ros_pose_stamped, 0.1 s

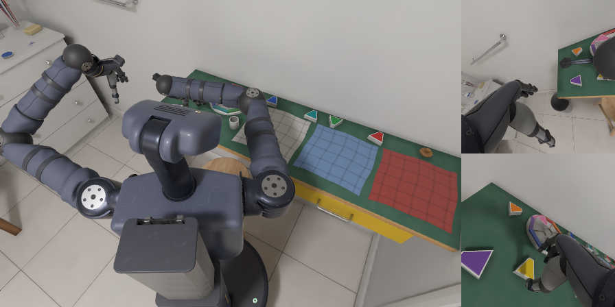R 578 39 889, 3 -3 -100, 70 -71 4, 42, tips 15 7 124, 15 86 125, 6 43 74, -10 40 66, -21 39 60. L 499 283 1062, 0 0 -100, -100 0 0, 96, tips 15 12 123, 21 -106 124, 4 -106 125, -13 -107 122, -28 -104 102. Base. Camera -246 -140 1643, 60 3 -80, -1 -100 -5
right_pose: {position: {x: 0.5784, y: 0.0390, z: 0.8895}, orientation: {x: 0.924, y: 0.382, z: 0.008, w: 0.020}}
right_gripper: {position: 0.0422}
right_thumb: {thumb_x: 0.0149, thumb_y: 0.0074, thumb_z: 0.1242}
right_index: {index_x: 0.0150, index_y: 0.0860, index_z: 0.1254}
right_middle: {middle_x: 0.0061, middle_y: 0.0434, middle_z: 0.0739}
right_ring: {ring_x: -0.0099, ring_y: 0.0404, ring_z: 0.0657}
right_little: {little_x: -0.0211, little_y: 0.0392, little_z: 0.0598}
left_pose: {position: {x: 0.4987, y: 0.2826, z: 1.0618}, orientation: {x: 0.707, y: -0.707, z: 0.000, w: 0.001}}
left_gripper: {position: 0.0960}
left_thumb: {thumb_x: 0.0151, thumb_y: 0.0120, thumb_z: 0.1231}
left_index: {index_x: 0.0211, index_y: -0.1057, index_z: 0.1242}
left_middle: {middle_x: 0.0040, middle_y: -0.1062, middle_z: 0.1253}
left_ring: {ring_x: -0.0125, ring_y: -0.1069, ring_z: 0.1216}
left_little: {little_x: -0.0281, little_y: -0.1044, little_z: 0.1022}
base: {forward: 0.0000, left: 0.0000, turn_left: 0.000}

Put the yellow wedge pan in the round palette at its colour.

right_pose: {position: {x: 0.5777, y: 0.0387, z: 0.8793}, orientation: {x: 0.925, y: 0.380, z: 0.007, w: 0.016}}
right_gripper: {position: 0.0421}
right_thumb: {thumb_x: 0.0149, thumb_y: 0.0072, thumb_z: 0.1242}
right_middle: {middle_x: 0.0061, middle_y: 0.0434, middle_z: 0.0741}
right_ring: {ring_x: -0.0099, ring_y: 0.0411, ring_z: 0.0656}
right_little: {little_x: -0.0208, little_y: 0.0392, little_z: 0.0598}
left_pose: {position: {x: 0.5004, y: 0.2861, z: 1.0626}, orientation: {x: 0.707, y: -0.707, z: 0.000, w: 0.000}}
base: {forward: 0.0000, left: 0.0000, turn_left: 0.001}
